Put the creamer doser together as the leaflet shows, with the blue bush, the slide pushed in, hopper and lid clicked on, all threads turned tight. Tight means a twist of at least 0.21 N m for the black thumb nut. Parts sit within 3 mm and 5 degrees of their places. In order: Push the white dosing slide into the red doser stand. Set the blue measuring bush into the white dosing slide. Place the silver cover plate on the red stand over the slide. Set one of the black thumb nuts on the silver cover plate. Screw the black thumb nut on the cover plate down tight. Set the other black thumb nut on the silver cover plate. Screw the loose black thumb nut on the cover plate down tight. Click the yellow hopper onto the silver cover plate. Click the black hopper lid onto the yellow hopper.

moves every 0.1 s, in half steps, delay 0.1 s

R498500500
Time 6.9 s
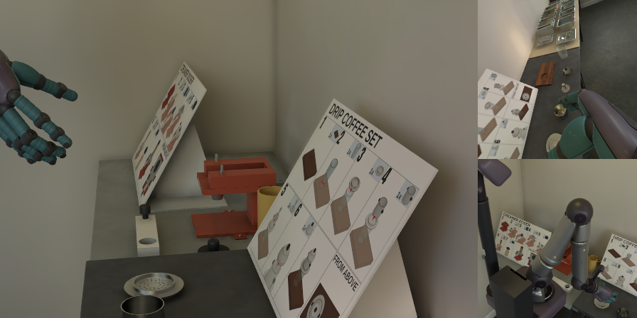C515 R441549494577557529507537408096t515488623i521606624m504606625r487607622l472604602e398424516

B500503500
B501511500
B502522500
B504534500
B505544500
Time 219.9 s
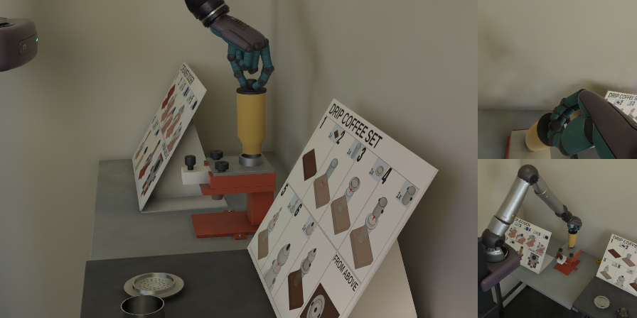C515 R507557607506599513593500463014t515532624i523561625m505560624r490543556l478542551e425435616

R492498497501500496500
R485502492505500491500
R480502487510500486500
R479502483512500486500
R482500484512500488500
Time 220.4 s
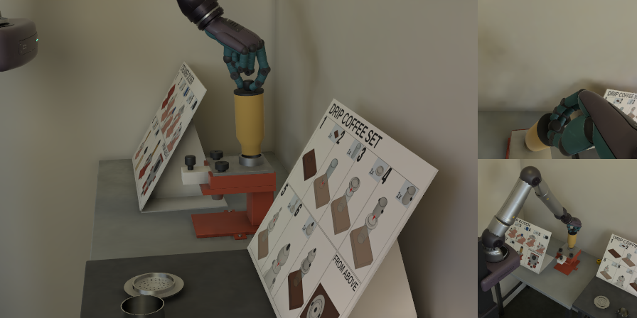C515 R505557606510598516593497463014t515532624i523561625m505560624r490543556l478542551e423435610

R486500490507500491500
R493502495t502514496m500492496
R496502499502500498500
R498504500
R496502499
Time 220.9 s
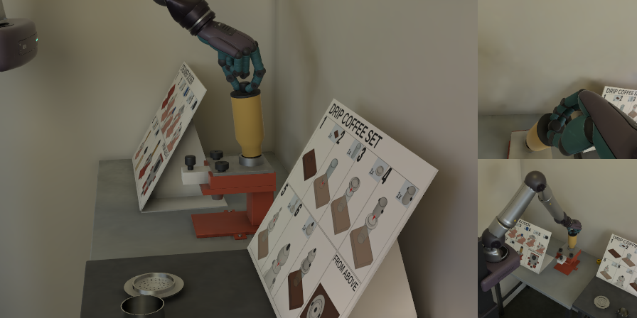C515 R503558604515597520593494463014t516532624i523561625m505560624r490543556l478542551e421436600

R494502497
R496504501498500502500
R503504504495500507500
R512506511491500511500
R516504514490500512500
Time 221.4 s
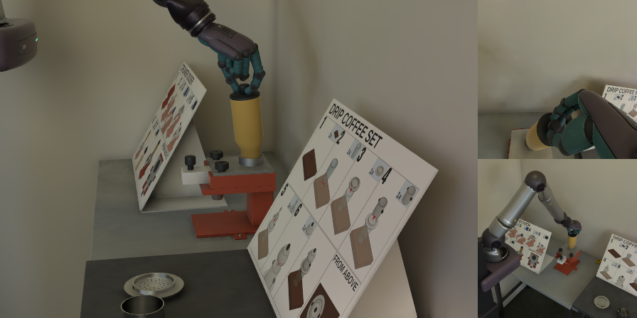C515 R503559604512597519593495463014t516532624i523561625m505560624r490543556l478542551e422436600

R516504516488500512500
R514502514489500510500t500514496m501493497
R512500511493500507500
hold
hold
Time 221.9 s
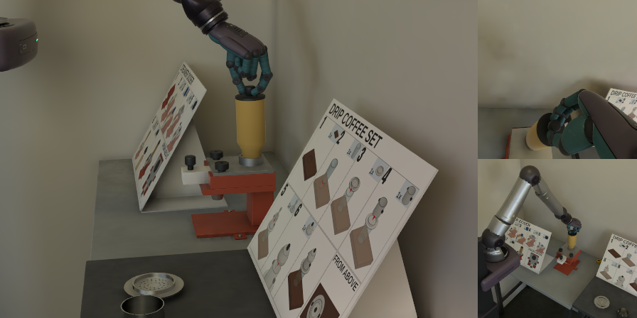C515 R506560607505599512593500463014t516532624i523561625m507560624r490543556l478542551e426437615

hold
hold
R498508498
R498518498
R498526498
R498528500
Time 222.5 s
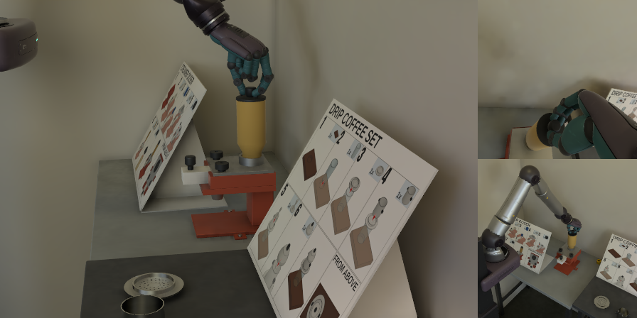C515 R506561607505599512593500463014t516531624i523561625m507560624r490543556l478542551e428438616

R496532501
R494540501
Rt500516495m499496499
hold
hold
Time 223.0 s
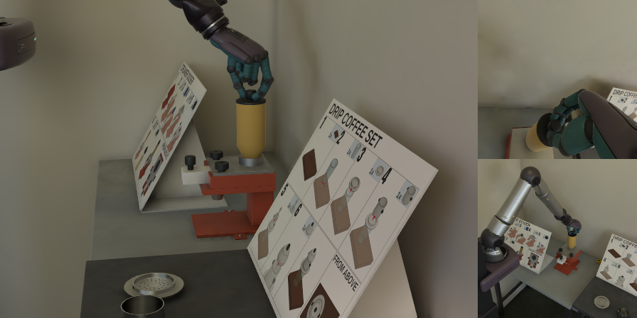C515 R506562607506599512593499463014t516531624i523561625m507559623r490543556l478542551e429439615

R496538499
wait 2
R496526499
R496512499
R496500499
R496490499
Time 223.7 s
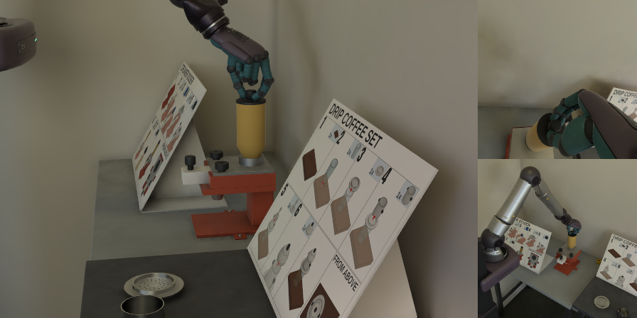C515 R506562607505599512593500463014t516531624i523561625m506560623r490543556l478542551e429439616

R496488499
hold
hold
Rm500494497
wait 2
Rt500507498i500496499m500497499
R498492498500498500500t500501500i500499500m500500501
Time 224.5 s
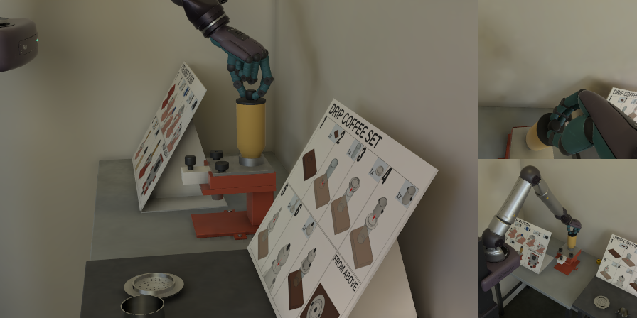C515 R506562607505599512593500463014t516532624i523562625m506561624r490543556l478542551e428438616

Rt500498500i500502500m500502500
Rt500496500i499504500m500504500
R498500498t500496500i500505500m500505500
R498502500500500500500t500497500i500503500m500504500
Rt500498500i500502500m500503500r500499502l500500503
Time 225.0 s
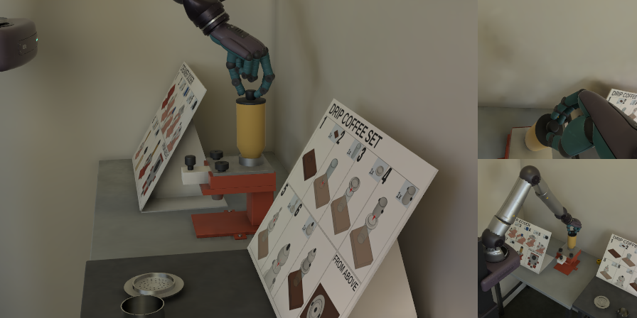C515 R506561607505599512593500464024t516527624i523567625m506566625r490543556l478542551e427437616

R498500500i500501500r500498506l500499504
R496488499t500489500i500511500m500511500r500499504l501498506
R494468497t499483500i501517500m500517500r501497504
R476444499504504497500r501498504l500500502
R444426504510510497500i500507500l500500502
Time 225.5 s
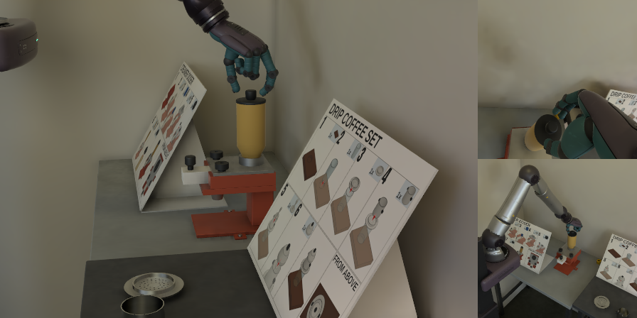C515 R506558607505599512593500464051t515515624i524580626m506580625r490540562l478540557e426436616

R412422506515516494500t500497500r500500502
R386432510519520491500r499501502l501499502
R385450512517518492500
R401468512511514494500
R428482508
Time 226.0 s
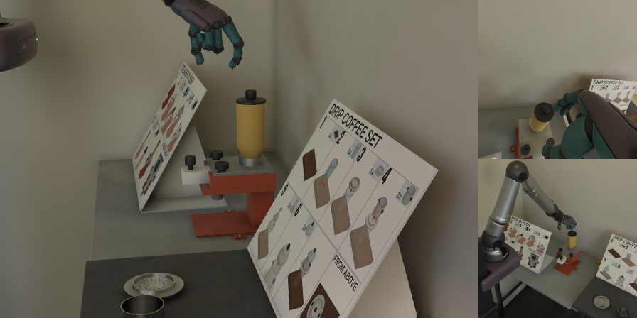C515 R488545609512597521588499453060t515509624i523584626m506584625r490540566l479539560e407425614

hold
hold
R494498499
hold
hold
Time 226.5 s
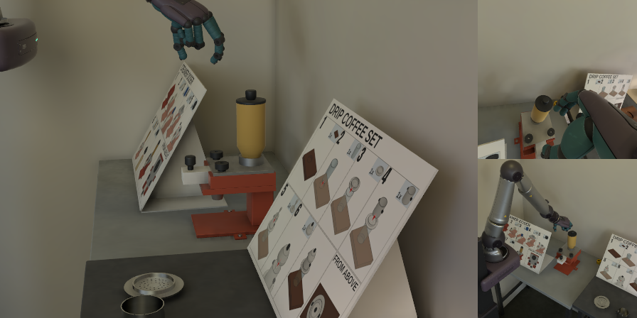C515 R482543610513597522587500451060t515509624i523584626m506584625r490540566l479539560e400422614

hold
hold
hold
hold
hold
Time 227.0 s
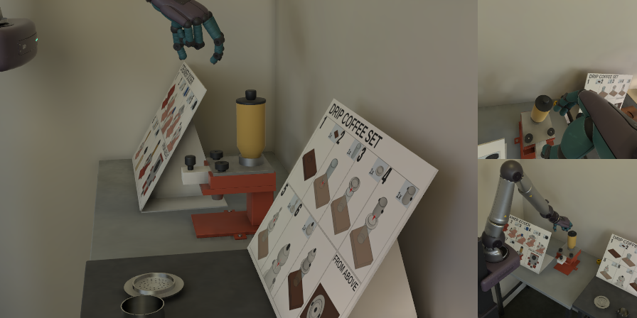C515 R481543610513597522587500451060t515509624i523584626m506584625r490540566l479539560e400422614

done
